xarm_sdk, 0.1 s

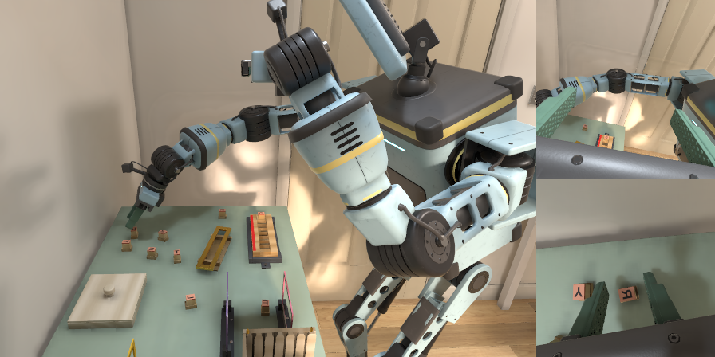R 759 -285 57, 55 -5 -84, -11 -99 -2, 42. L 464 59 530, -25 -94 -22, -97 25 2, 110. Base. Camera 737 743 651, -32 -85 -42, -94 34 4
right.set_servo_cartesian([759.3, -285.2, 56.9, -178.9, -33.3, -7.0])
right.set_gripper_position(324)
left.set_servo_cartesian([463.9, 58.7, 530.1, 174.6, -77.3, -99.3])
left.set_gripper_position(850)
base.move(0.0, 0.0, 0.0)

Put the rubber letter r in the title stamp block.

right.set_servo_cartesian([757.9, -283.5, 46.9, -178.9, -33.3, -7.0])
left.set_servo_cartesian([463.9, 58.6, 530.0, 174.5, -77.3, -99.2])
base.move(0.0, -0.1, 0.0)
